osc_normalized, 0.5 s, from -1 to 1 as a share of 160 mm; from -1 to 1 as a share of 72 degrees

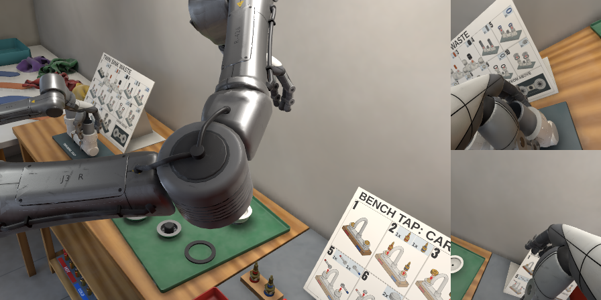R 667 -141 490, 0 0 -100, 100 0 0, 104, tips 9 -10 133, 25 112 135, 7 113 135, -11 113 131. L 438 590 109, -1 0 -100, -85 -52 1, 50, tips 13 -16 134, 25 -82 135, 7 -82 135, -11 -44 69. Base. Camera 239 -785 843, 42 75 -51, 88 -46 5

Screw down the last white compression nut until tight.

[0.000, 0.000, 0.000, 0.000, 0.000, 0.000, -1.00, 0.000, 0.000, 0.000, 0.000, 0.000, 0.000, 0.000, 0.000, 0.000, 0.000, 0.000, 0.000, -0.006, 0.005, -0.011, -0.004, 0.003, -0.778, 0.34, -0.004, -0.007, 0.004, 0.000, 0.007, -0.002, 0.000, 0.014, -0.002, 0.000, -0.007, -0.034, 0.000, 0.000, 0.000]
